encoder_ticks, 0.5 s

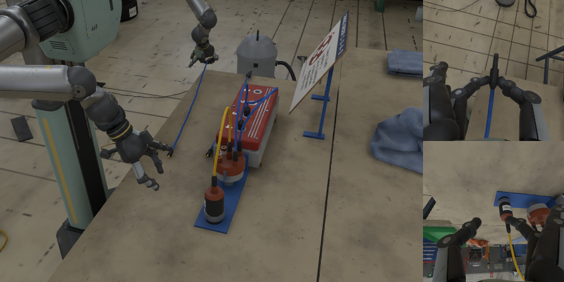R joints 112 91 -119 121 -57 -12 14, 490 -423 1003, 47 10 -88, -21 98 0, 45, tips 0 -32 145, 23 100 131, 0 31 147, -23 100 131. L joints 83 79 -123 112 -79 -43 -39, 305 590 856, -4 59 -81, 99 14 5, 8, tips 0 14 142, 23 -85 142, 0 -12 145, -23 -88 140. Torso joints 799. Base. Camera 865 -1123 1682, -25 77 -59, 95 30 -1
3325,3088,694,3429,1403,1913,2203,45,0,-32,145,23,100,131,0,31,147,-23,100,131,2995,2942,649,3318,1154,1555,1601,8,0,14,142,23,-85,142,0,-12,145,-23,-88,140,799,0,0,2048

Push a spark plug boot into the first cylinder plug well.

3324,3088,694,3428,1403,1913,2201,45,0,-32,145,23,103,129,0,30,147,-23,104,128,3038,2988,754,3489,1145,1699,1762,0,0,-12,128,23,-77,146,0,28,116,-23,-84,143,799,0,0,2048
